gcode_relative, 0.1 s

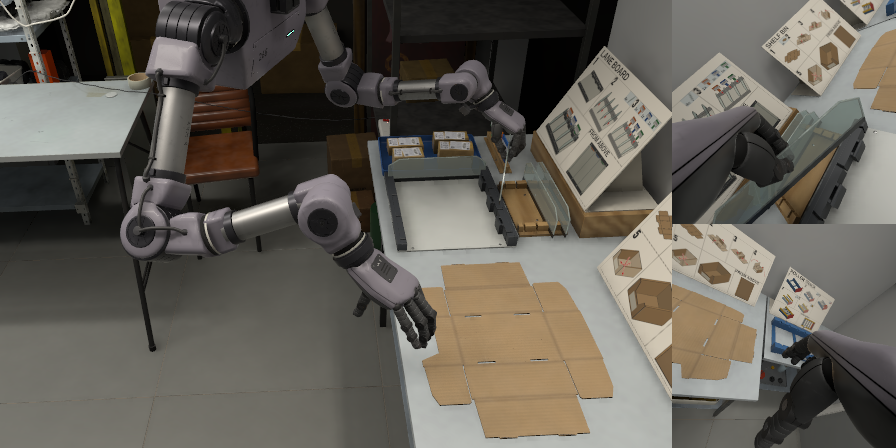R 468 -407 270, 0 0 -100, 100 0 0, 96, tips 15 -12 123, 26 105 124, 5 106 125, -16 106 122, -40 102 103. L 524 372 161, 8 0 -100, -99 7 -8, 0, tips 15 -43 123, 21 -55 126, 5 -53 124, -11 -51 121, -28 -49 110. Base. Camera 685 -1134 1016, -32 74 -59, 93 38 -2

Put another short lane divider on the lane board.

T2 G91 G1 X-13.2 Y-1.7 Z-0.8 A0.3 B-0.2 C-6.7 S0.0
